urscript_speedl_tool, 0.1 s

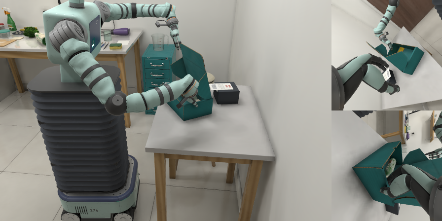R 126 606 1072, 51 84 19, -36 0 93, 4, tips 10 29 104, 14 46 105, 4 47 105. L 57 435 1416, 23 97 -4, -19 8 98, 56, tips 13 -5 105, 18 -74 105, 3 -73 105. Base. Camera 1420, -1 51 86, 100 1 0

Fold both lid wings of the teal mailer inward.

speedl(in_tool([0.067, -0.013, -0.043, 0.23, 0.00, 0.25]), a=5) # right
rq_move(255) # right
set_thumb([0.000, 0.000, 0.000]) # right
set_index([0.000, 0.000, 0.000]) # right
set_middle([0.000, 0.000, 0.000]) # right
speedl(in_tool([0.000, 0.000, 0.000, 0.00, 0.00, 0.00]), a=5) # left
rq_move(77) # left
set_thumb([0.000, 0.000, 0.000]) # left
set_index([0.000, 0.000, 0.000]) # left
set_middle([0.000, 0.000, 0.000]) # left
set_base([0.000, 0.000, 0.00])
